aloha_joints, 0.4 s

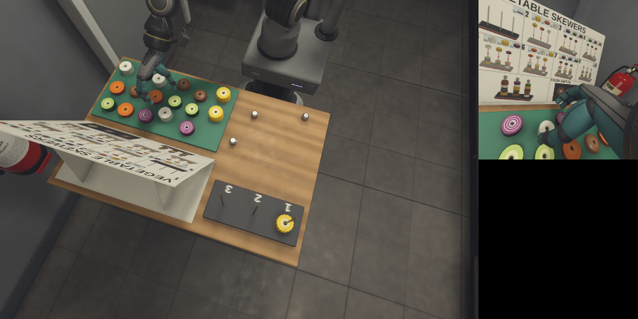R joints 20 9 -25 110 51 35 -36, 459 -239 117, 23 32 -92, 81 -59 0, 60, tips 13 3 105, 18 76 105, 3 75 105. Torso joints 448. Base. Camera 771 81 690, -33 -10 -94, -32 95 1
[0.345, 0.158, -0.437, 1.924, 0.897, 0.614, -0.623, 0.74, 0.013, 0.003, 0.105, 0.018, 0.076, 0.105, 0.003, 0.075, 0.105, 0.448, 0.000, 0.000, 0.000]

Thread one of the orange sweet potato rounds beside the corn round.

[0.521, 0.346, -0.512, 1.857, 1.143, 0.750, -0.987, 0.75, 0.013, 0.002, 0.105, 0.018, 0.076, 0.105, 0.003, 0.075, 0.105, 0.448, 0.000, 0.000, 0.000]
